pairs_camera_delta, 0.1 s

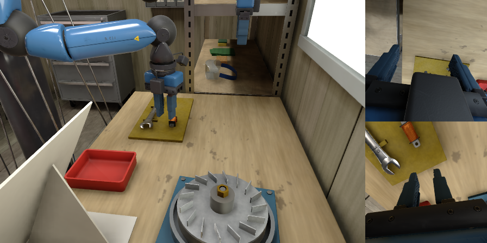R -48 -26 704, 2 86 51, 90 21 -38, 28. L 195 -281 809, 2 86 50, -16 50 -85, 94. Base. Camera 424, -2 -86 -50

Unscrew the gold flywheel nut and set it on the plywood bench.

R: position x=+20 y=+19 z=-49 rotation rx=-0.5 ry=+4.9 rz=+2.5 | L: position x=+0 y=+0 z=+0 | base forward=+0 left=+0 turn_left=+0.0
